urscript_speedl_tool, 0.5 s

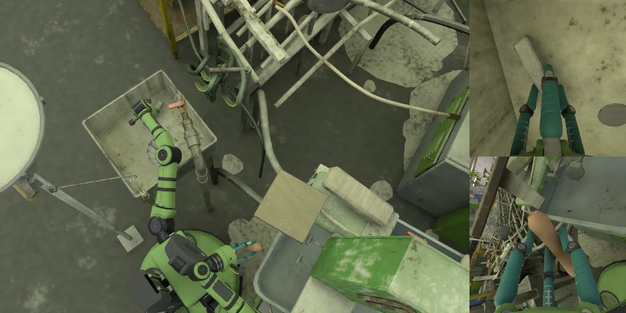R 70 1750 189, 80 43 43, 33 28 -90, 44. L -396 2216 895, 9 96 26, 87 5 -49, 38. Camera 2808, 1 96 29, 100 -1 0

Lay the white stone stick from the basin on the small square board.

speedl(in_tool([0.000, 0.000, 0.000, 0.00, 0.00, 0.00]), a=5) # right
rq_move(168) # right
speedl(in_tool([0.058, 0.024, -0.163, 0.08, 0.17, 0.38]), a=5) # left
rq_move(184) # left
